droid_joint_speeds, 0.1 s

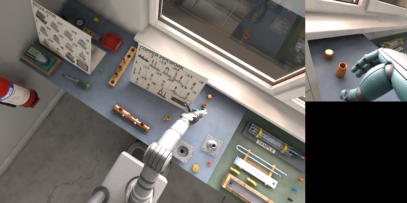R joints -13 47 -18 98 87 -12 -16, 610 -57 86, 37 20 -91, 48 -88 0, 36, tips 12 15 105, 18 64 105, 3 64 105. Torso joints 574. Base. Camera 315 102 1176, 17 9 -98, 53 -85 2

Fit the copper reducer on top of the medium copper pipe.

[0.29, 0.31, 0.14, -0.47, 0.26, 0.07, -0.49, 0.55, 0.000, 0.000, 0.000, 0.000, 0.000, 0.000, 0.000, 0.000, 0.000, 0.000, 0.000, 0.000, 0.00]
